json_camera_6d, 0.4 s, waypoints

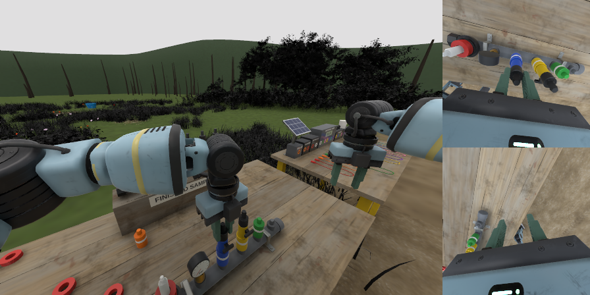R 382 109 457, 1 93 37, 95 11 -30, 45. L 4 207 367, 1 93 37, 82 -22 52, 25. Base. Camera 499, 0 -93 -37
{"right": {"position": [0.382, 0.109, 0.457], "rotation": [0.321, -0.350, 0.880, 0.947, 0.107, -0.303], "gripper": 0.045}, "left": {"position": [0.004, 0.207, 0.367], "rotation": [-0.566, -0.302, 0.767, 0.824, -0.216, 0.523], "gripper": 0.025}, "base": [0.000, 0.000, 0.000]}

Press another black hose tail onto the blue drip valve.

{"right": {"position": [0.381, 0.108, 0.457], "rotation": [0.321, -0.351, 0.880, 0.947, 0.107, -0.303], "gripper": 0.045}, "left": {"position": [0.003, 0.205, 0.367], "rotation": [-0.566, -0.301, 0.767, 0.824, -0.215, 0.524], "gripper": 0.000}, "base": [0.000, 0.000, 0.000]}
